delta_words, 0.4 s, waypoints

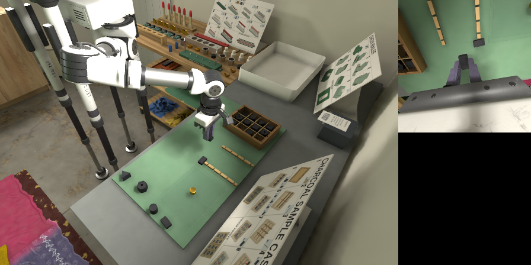R 45 617 576, -1 100 0, -61 0 -79, 19. Base. Camera 1526, 1 72 69, 100 -2 0

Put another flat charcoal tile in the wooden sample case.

R right 144 away 37 cw 4 tipright 1 close 18 B500500500
